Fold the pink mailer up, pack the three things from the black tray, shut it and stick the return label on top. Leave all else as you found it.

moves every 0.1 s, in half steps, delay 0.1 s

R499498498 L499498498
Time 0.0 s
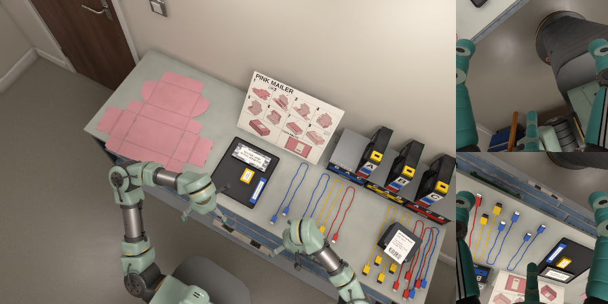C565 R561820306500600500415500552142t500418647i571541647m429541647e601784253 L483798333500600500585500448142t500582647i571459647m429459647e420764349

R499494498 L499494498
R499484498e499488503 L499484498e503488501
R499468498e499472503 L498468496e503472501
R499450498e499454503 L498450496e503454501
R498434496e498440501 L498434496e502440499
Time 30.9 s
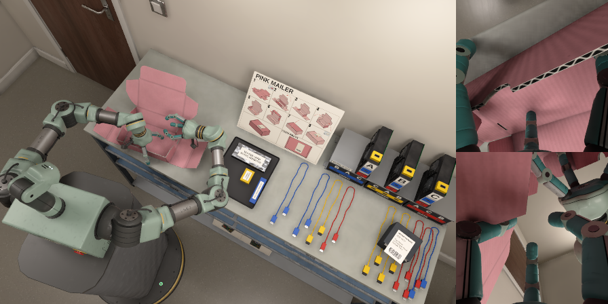C565 R435843438408521532464423447046t500470646i528516647m472516647e490829348 L406869426500600499407500536142t500583646i571460646m430458646e337802429

R479528440512494497500t500497501
R485524460t500496501
Rt500494501 Lt500492503
Li498500500
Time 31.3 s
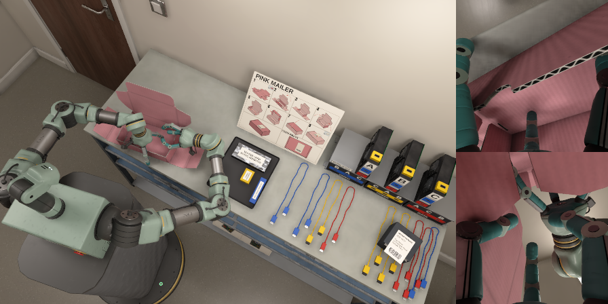C565 R433845430408522532463428441046t500471646i528516647m472516647e491832342 L407869425500600499407500536142t500583646i572459647m429459647e337802429

Rt500493501 Li497500500
Rt500493501
Rt500492501 Lt500492502
R498510501499500503500t500492501
R498514497508498497500t500491501 Lt500491502m500505501
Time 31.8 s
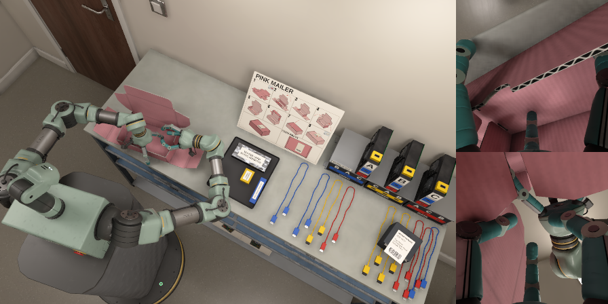C565 R432845430408521532463428441047t500470646i528516647m472516647e491832342 L406869426500600499407500536142t500583646i570459647m429459646e337802429

R497520492517496494500
R497524488527492490500 Li500499500
R496528486530492488500t500492501 Lt500491503
R496530486533490489500t500492501
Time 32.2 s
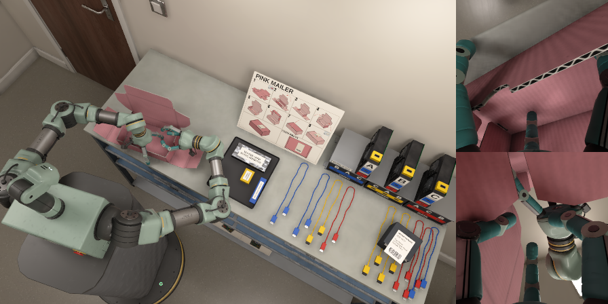C565 R432846429408522532462436433048t500469646i528516647m472516647e492833340 L406869426500600499407500536142t500583646i571459646m429459646e337802429

R496530486530492488500 Lt500491504
R496528490524492492500t500491501 Li499500501
R499522494
Ri504498500
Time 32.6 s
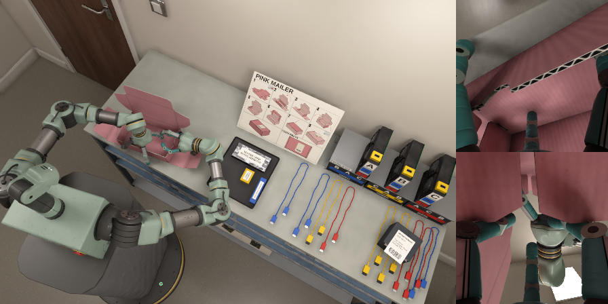C565 R432848427408523532461451422047t500466647i523518646m472516647e492833338 L406869426500600499407500536142t500582647i571458646m429459646e337802429

Rt500494501i507499501
Ri509499501
R497520499t500495501i510499501 Lt500491503
Rt500496500i511499501 L497508502t500491502m504505501
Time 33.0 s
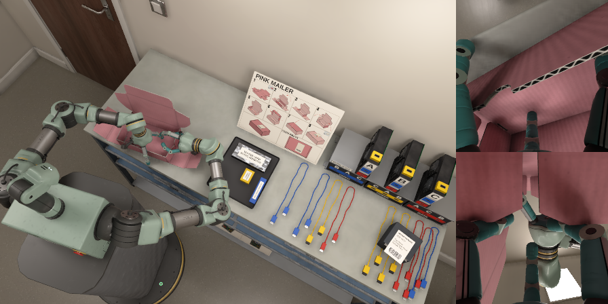C565 R432848427408523531461452421047t500465647i521518646m472516647e492833339 L406869426500600499407500536142t500582647i571458647m429459646e337802429

Ri512499501 L497478502t500486500i500501500m511507500
Rt500497500i513499501 L497438502t500487500
Ri514498502 L493386504496498493500t500488500m511506500
Ri514498501 L486344504497500488500t500494500m510505500
Ri514497501 L463352513496500474500t500495500m511505500
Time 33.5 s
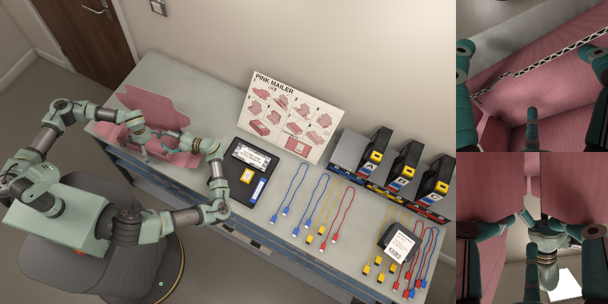C565 R432848427408523531461452421048t500467646i524519646m472516647e492833339 L406860426501600498406502535130t500568647i571459647m440466647e334795431

Ri514496501 L437384523490500461500t500496500m511506500
Rt500496501i515496501 L396426541479500443500t500496500m510506500
Ri516496501 L359454557472500428500t500496500m510506500
Ri516495501 L331474569471500424500t500495500m510506500
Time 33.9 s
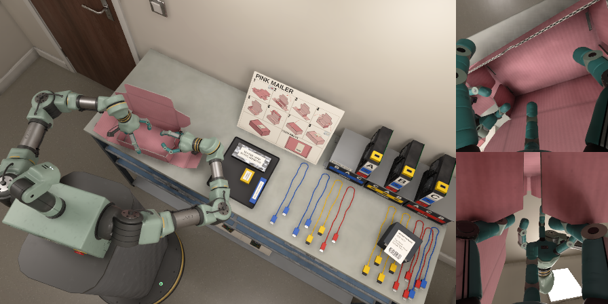C565 R432848427408523531461451422048t500467647i524519646m472516647e492833339 L397842430522597491409523534117t500563647i571459647m453473647e309795432

Rt500497501i517495501 L317484576477498432500t500495500m510506500
Ri517494501 L308494581484498451500t500495500m510506500
Ri518494500 L301500586490498469500t500495500m510506500
Rt500498500i518493500 L313510581493500481500t500495500m505503500
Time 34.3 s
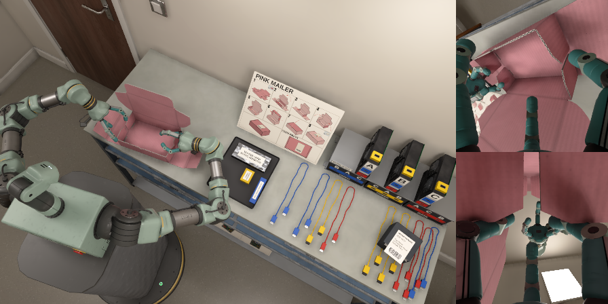C565 R432848427408524531461451422049t500466647i526518647m472516647e492833339 L371840441553582480423557529104t500557647i571459647m464479647e275804420

Ri518493500 L332518571496500486500t500495500m505502500
Rt500499500 L379548552495500484500t500495500m504502500
Ri519494500 L427586531493500481500t500495500
Rt500499500i519495500 L468592513494500483500t500495500
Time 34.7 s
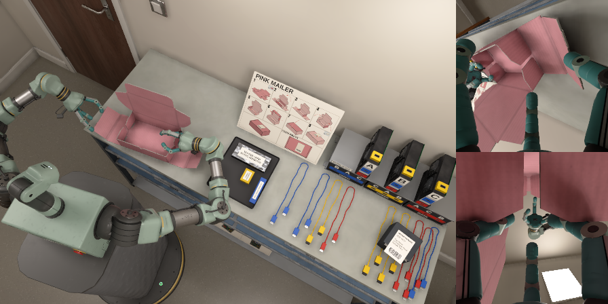C565 R432848427408524531461451422048t500466647i526516646m472516647e492833339 L346843452561576478428565527096t500551647i571459647m470482647e263804412

L489566502t500495500
Lt500492500
Rt500499500i519496500 L501508497t500489500
Lt500488500
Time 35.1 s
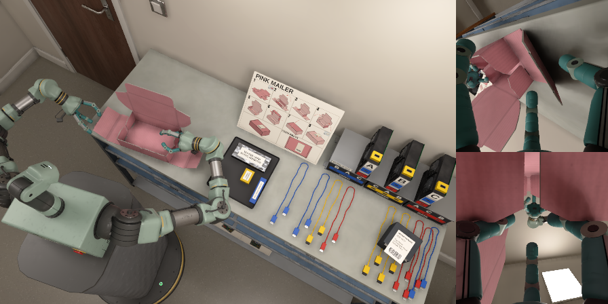C565 R432848428408524530462451422048t500467647i527515647m472516647e492833339 L344854453565572476433570525090t500544647i571459647m471483647e263809411

Ri519497500 Lt500493498i488507503m509505497
Rt500499500 Lt500498500i499500500m499500500
Ri520497500 Lt500498500i493504499m499499500
Rt500499500 Li494503498
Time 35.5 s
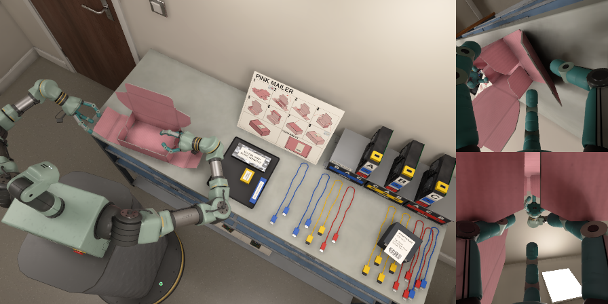C565 R432848427408524530462451422048t500467647i527515647m472516647e492833339 L344854453565572476433570525077t500535646i566462648m475485646e263809411

Ri520498500
Rt500499500 Li491505499
Li490506500
Li490506500
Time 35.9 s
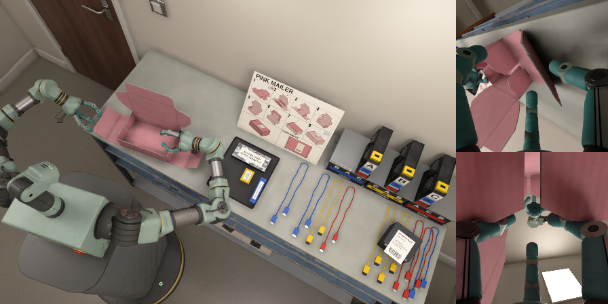C565 R432848428408524530462450422048t500468646i527515647m472516647e492833339 L344854453565572476433570525071t500533647i557467647m472483646e263809411

Ri521498500 Li489506500
L502498499i490506500
Li490506500
Ri521499500 Li490506500
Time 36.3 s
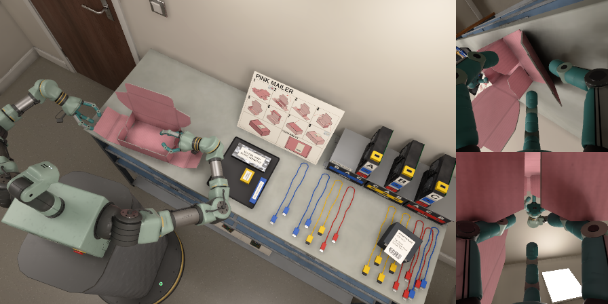C565 R432848428408524530462450422048t500468646i527515647m472516647e492833339 L344854453565572476433570525062t500533647i544474647m472483646e263809411

Li490506500
Li490506500
L507500496t500494499i494503499m506504499
R495522489499502503500 L530518488500502504500t500499500i498501500m499500500
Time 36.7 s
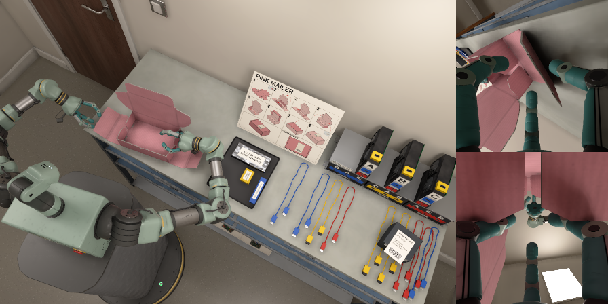C565 R432848428408524530462450422048t500468646i528516647m472516647e492833339 L344854453565572476433570525053t500533647i533481647m472483646e263809411

R495522489498502504500 L557538479503502508500t500497499i496502499m503502499
R495522489496502505500t500499501 L575548472t500503500i497502500m497498500
L578546470
L572536472m497499501
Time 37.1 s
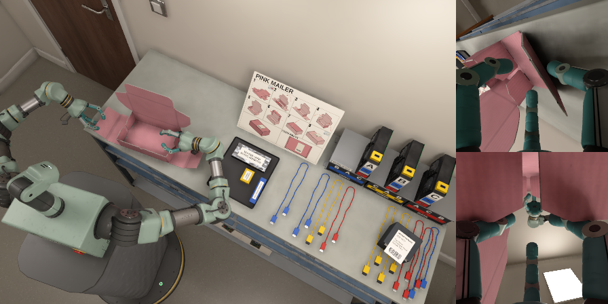C565 R432848427408524530461448424049t500467647i529516647m472516647e492832339 L352859450563574476431567526048t500531646i530483646m473484646e267813413

Ri519498500 L562524475500500500500
Rt500499500 L543504483497500492500
Ri518498500 L526482489494500487500
L513464494493500485500
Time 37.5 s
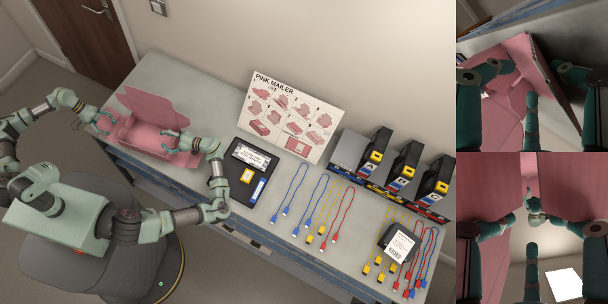C565 R432848427408524530462447424050t500468647i530517647m472516647e492832339 L360863447564573476432568526051t500534646i529484646m471484647e271816413

Ri517497500 L508454495495500489500t500499500
L515448493499500494500
L521444489501500502500t500497500
Rt500499499i516496500 L534440486504500510500
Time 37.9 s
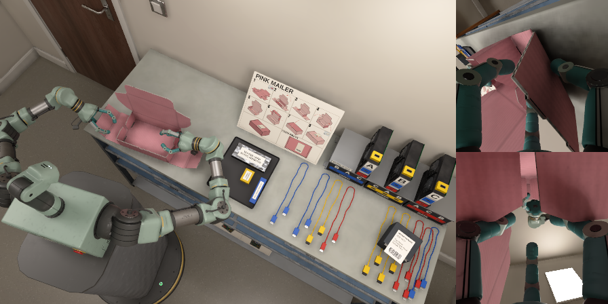C565 R432848427408524530462447424050t500467647i530517647m472516647e492832339 L362857446568569474435572524052t500535647i529484646m471484647e270815414

L543440483506500517500t500496500
L556442477510500524500
Ri515496500 L566446473512500530500t500496500
L575452470514500534500t500496499
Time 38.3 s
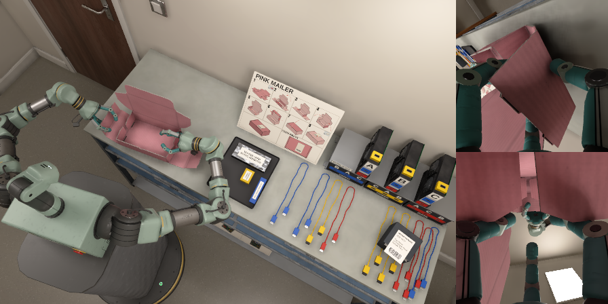C565 R432848427408524530462447424049t500468646i530517647m472516647e492832339 L368848444561576477429565527051t500534647i529484646m471484647e275809419

Rt500498501 L572458472512500530500
Ri514495500 L528458488501500502500m501500500
L471456511489500471500
L414460544480500449500
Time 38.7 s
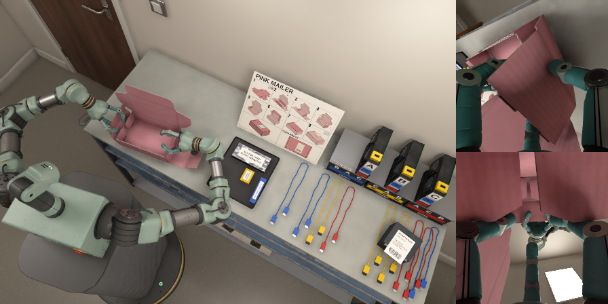C565 R432848427408524530462447424049t500468646i529517647m472516647e492832339 L376842441552583480422556530050t500533647i529484646m471483647e281805423

R491522494504500502500 L379470570478500441500
Ri514495501 L369494588480500444500
L377516593483498454500t500501500
Rt500498501i513495500 L411522569490498469500t500502500
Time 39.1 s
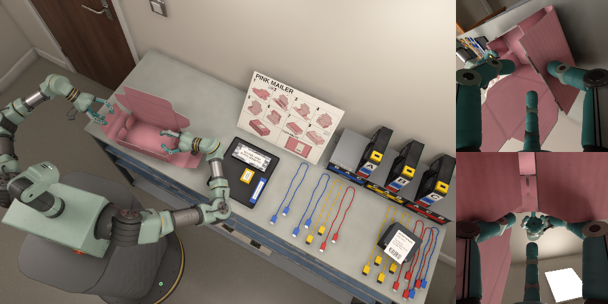C565 R432848427408524530462448424049t500468646i529517647m472516647e492833339 L360838451573562471442578522048t500531646i529484646m472483647e269809415

L450516541
Ri512494499 L481506514499500491500
Rt500497500
hold
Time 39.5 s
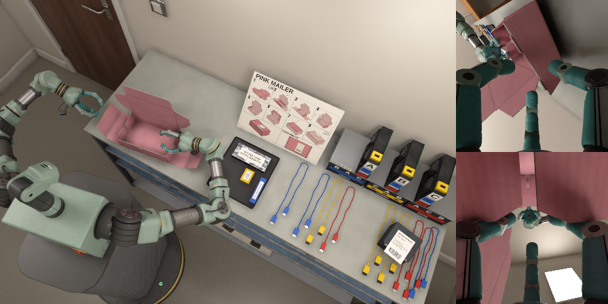C565 R432848427408524530462448424049t500468647i529516647m472516647e492833339 L351840458579553470451585519050t500533646i529484646m472483647e269810414

Ri512495500
hold
L501504502
L502536511
L506568517498500497500
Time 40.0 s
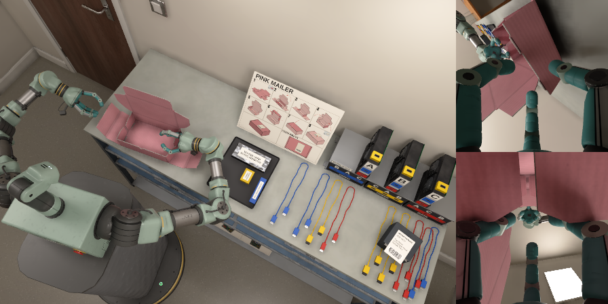C565 R432848427408524530462448424048t500468647i528516647m472516647e492833339 L351841458580553470451585519050t500533646i529484646m472483647e269810415

L517578513495500489500
L535562499494500483500
L558528483493498481500
R499520494 L580500469495498484500
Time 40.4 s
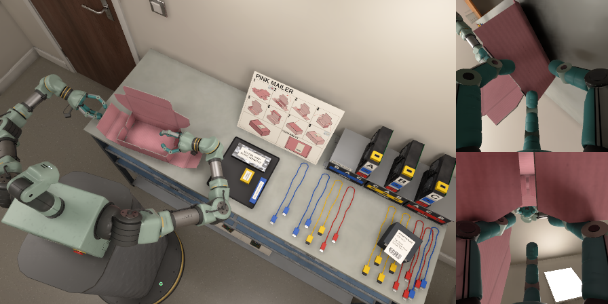C565 R432848427408524530462448424048t500468647i528516647m472516647e492833339 L354851460582547468456588517050t500533646i529484646m472484647e274817415

Ri512495499 L591480465
L593474464500500500500
L588474467504500510500m499500500
L583478467507500519500e533496519
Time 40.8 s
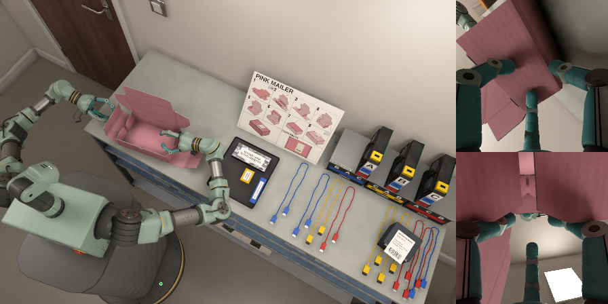C565 R432848427408524530462448424048t500468647i527516646m472516647e492833339 L367849455585543468460590515050t500533646i529484646m472484646e278820416

Ri513496501 L575484470513500532500
L572490472516500544500
Rt500497501 L564496474520500551500
L555506478519500554500
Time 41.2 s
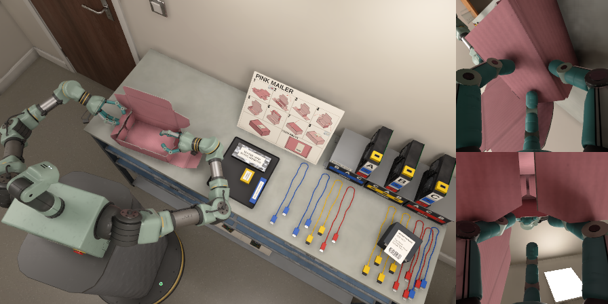C565 R432848427408524530462448424048t500468647i528516646m472516647e492833339 L378847450576558471445581520050t500533646i529484646m471483646e283816420

Ri513496500 L543516483519500549500
Rt500497500 L530524488515500540500
L519520493510500527500
Lm500502500
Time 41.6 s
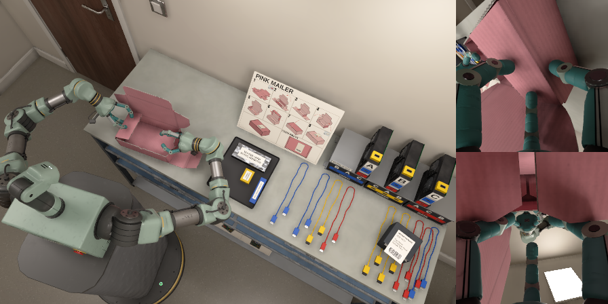C565 R432848427408524530462448424049t500467647i528516647m472516647e492833339 L384850448559578478427563527051t500533646i529483646m471482647e290810425

Lt500501501
Li500501501
hold
Rt500498500i513496501 Lm500503500
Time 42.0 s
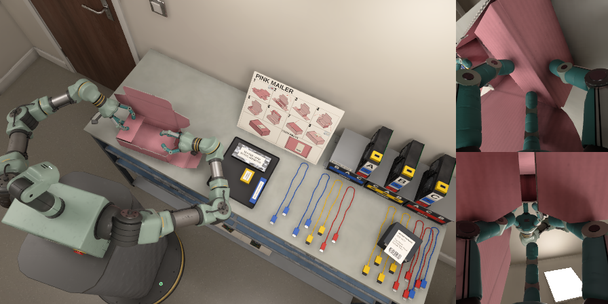C565 R432848427408524530462448424048t500467647i528516646m472516647e492833339 L385851448555580479425559528052t500534647i529483647m471482647e291809426

hold
Lt500499500i500501500m501503500
L500502500501500502500i496503500m504503500
L501512497505500511500i495503500
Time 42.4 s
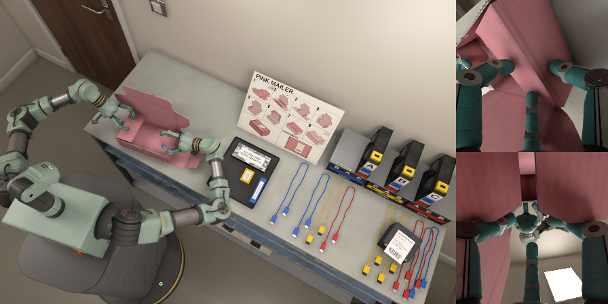C565 R432848427408524530462448424049t500468646i529516647m472516647e492833339 L385851448555580479425559528051t500534647i529483647m471483647e291809426

L502524496510500527500m505503500
Rt500497501 L507536493517500546500i494504499m505503499
Ri512495500 L510542494524500561500i494504499m505503499
L511540495526500569500m505504500
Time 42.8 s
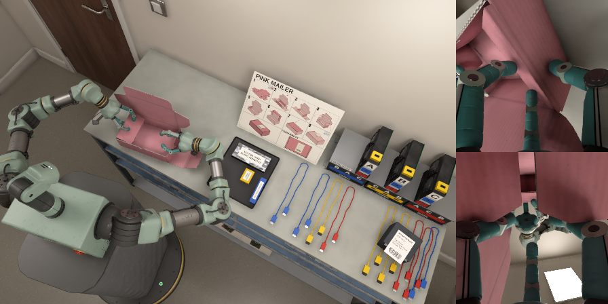C565 R432848427408524530462448424049t500468647i529516647m472516647e492833339 L385855448543588483417547531044t500533647i524485647m475485647e298805429

Ri511495499 L510534496526500569500i496504500
L504526500523500556500i496504500m503503500
L498518501516500542500t500499499i496504500m504504500
L495510503i496504500m505503500
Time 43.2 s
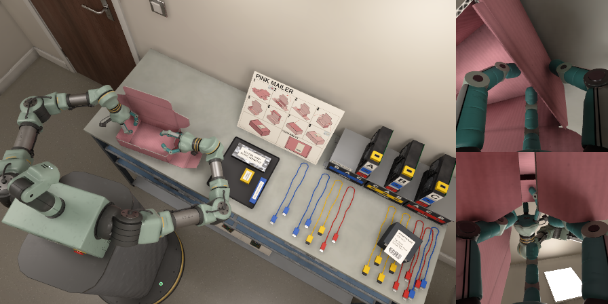C565 R432848427408524530462448424048t500468647i527516646m472516647e492833339 L386861447511599495407512535038t500533647i519487647m479487647e312797432

Ri513496500 L494506501i495504500m504503500
L494506501i495505499m505504499
L494506501i494506499m505505499
Ri513497501 Li494506498m506505499
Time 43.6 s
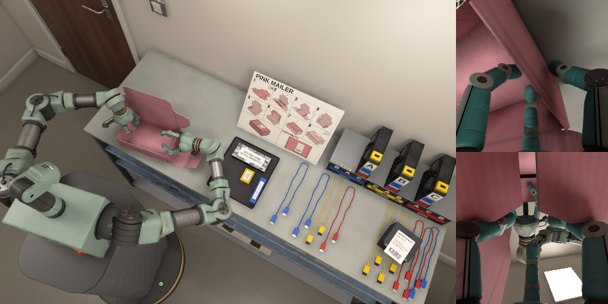C565 R432848426408524530462448424048t500467647i527515646m472516647e492833339 L385862448504600498407505535034t500532646i517488648m482488647e315795433

Ri514497501 Li494506498
Rt500497500 Li493506498m506505499
Lm506506499
Li494507499m506506499
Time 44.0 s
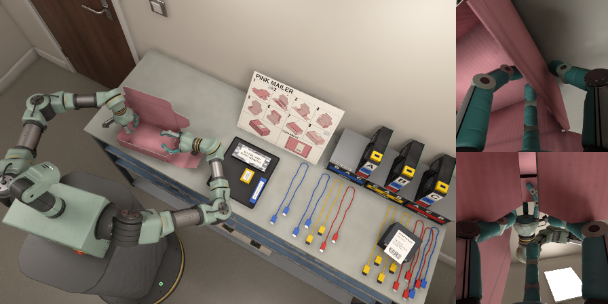C565 R432848426408524530462448424048t500468647i528516647m472516647e492833339 L386862448504600498407505535030t500532646i514489648m485489648e315796433

Rt500497500 Li494507498m507507498
Li493507498m507507498
Li493508498m508507498
Li493508498m508508498
